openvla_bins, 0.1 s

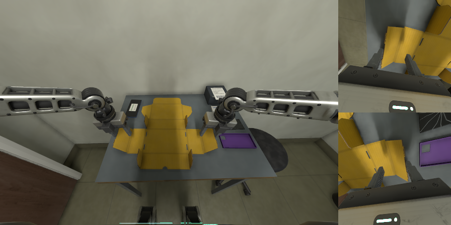R 182 98 514, -13 67 74, 99 10 9, 61. L -215 96 515, 13 67 73, 99 -9 -10, 61. Base. Head 0 48. Camera 1312, 0 -67 -74

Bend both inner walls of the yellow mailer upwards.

125 126 126 128 125 130 139 131 126 126 128 131 125 139 128 128 128 128 128
